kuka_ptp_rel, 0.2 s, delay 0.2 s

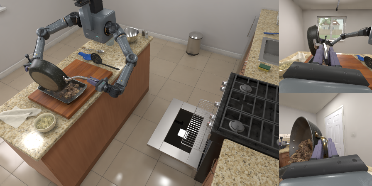R joints 78 34 -113 66 54 14 -87, 728 -113 1188, 58 72 38, 75 -66 9, 19. L joints 53 57 -61 56 42 92 -71, 573 384 1183, 11 -97 23, -98 -15 -16, 21. Torso joints 528. Base. Camera 1288 1261 2130, -59 -37 -72, -52 86 -2

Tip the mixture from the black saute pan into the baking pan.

R: PTP_REL {A1 0.08, A2 0.38, A3 -0.12, A4 -0.02, A5 0.40, A6 0.51, A7 -0.30}
R: GRIP(0.0)
L: PTP_REL {A1 0.75, A2 0.22, A3 -1.44, A4 0.45, A5 0.76, A6 -0.37, A7 -0.38}
L: GRIP(0.8)
